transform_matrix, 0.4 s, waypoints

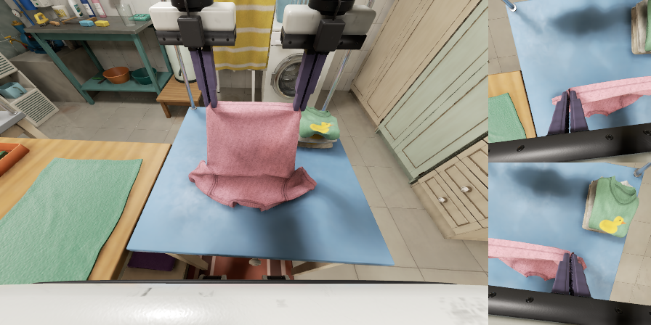R 487 -129 1011, 2 0 -100, -4 -100 0, 3. L 497 79 1013, 2 0 -100, -4 -100 0, 4. Base. Head 0 52. Camera 145 0 1227, 61 0 -79, 0 -100 0
right matrix: 0.999 -0.042 0.020 0.487 -0.042 -0.999 -0.003 -0.129 0.020 0.002 -1.000 1.011; gripper: 0.003
left matrix: 0.999 -0.045 0.016 0.497 -0.045 -0.999 -0.004 0.079 0.016 0.003 -1.000 1.013; gripper: 0.004
base: 0.000 0.000 0.000
head: 0.001 0.909

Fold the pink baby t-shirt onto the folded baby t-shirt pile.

right matrix: 0.998 -0.043 0.049 0.472 -0.043 -0.999 -0.002 -0.126 0.049 0.000 -0.999 1.063; gripper: 0.000
left matrix: 0.998 -0.045 0.046 0.482 -0.045 -0.999 -0.004 0.083 0.046 0.002 -0.999 1.065; gripper: 0.006
